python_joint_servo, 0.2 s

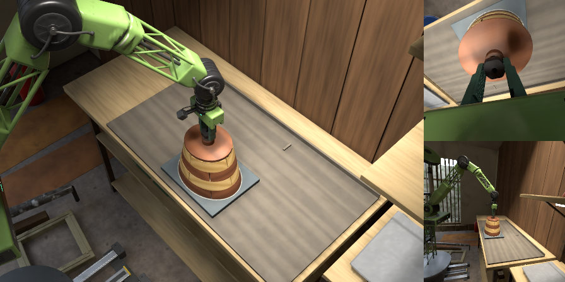R joints 7 35 102 0 43 163, 839 -88 235, 0 0 -100, -17 98 0, 35. Torso joints 706. Base. Camera 430 -975 1372, 28 58 -77, 89 -45 -2
arm.servo_j([0.114, 0.618, 1.775, 0.006, 0.749, 2.848])
arm.gripper.move(0.035)
torso.move(0.706)
base.move(0.000, 0.000, 0.000)

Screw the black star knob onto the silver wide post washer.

arm.gripper.move(0.050)
